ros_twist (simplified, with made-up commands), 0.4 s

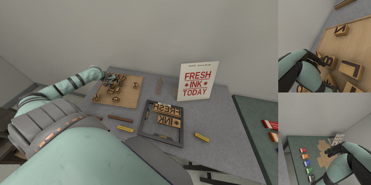R 398 -303 1460, 0 0 -100, 77 -64 0, 81, tips 13 -10 103, 18 89 104, 3 90 105. L 362 508 941, -1 6 -100, -100 5 1, 37, tips 12 -5 105, 12 -73 105, 6 -36 62. Base. Head 35 50. Camera 71 46 1472, 50 37 -78, 58 -81 -2

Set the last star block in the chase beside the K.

right_twist: {linear: {x: 0.002, y: 0.002, z: 0.000}, angular: {x: 0.00, y: 0.00, z: 0.00}}
right_gripper: {position: 0.081}
right_thumb: {thumb_x: 0.000, thumb_y: 0.000, thumb_z: 0.000}
right_index: {index_x: 0.000, index_y: 0.000, index_z: 0.000}
right_middle: {middle_x: 0.000, middle_y: 0.000, middle_z: 0.000}
left_twist: {linear: {x: 0.008, y: 0.092, z: -0.009}, angular: {x: -0.15, y: 0.01, z: -0.20}}
left_gripper: {position: 0.037}
left_thumb: {thumb_x: 0.000, thumb_y: 0.000, thumb_z: 0.000}
left_index: {index_x: 0.000, index_y: 0.000, index_z: 0.000}
left_middle: {middle_x: 0.000, middle_y: 0.000, middle_z: 0.000}
cmd_vel: {linear: {x: 0.000, y: 0.000}, angular: {z: 0.000}}
head: {pan: 0.00, tilt: 0.00}
